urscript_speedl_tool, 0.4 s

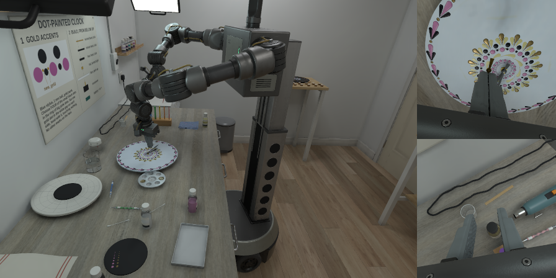R -422 473 1506, -68 71 20, 28 0 96, 30. L -256 584 1043, 8 98 19, -93 1 38, 0. Base. Camera 1436, 2 46 89, 100 -5 0

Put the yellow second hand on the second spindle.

speedl(in_tool([0.000, 0.001, 0.001, 0.00, 0.00, 0.00]), a=5) # right
rq_move(185) # right
speedl(in_tool([-0.075, 0.095, 0.102, 0.01, 0.00, 0.08]), a=5) # left
rq_move(255) # left
set_base([0.000, 0.000, 0.000])
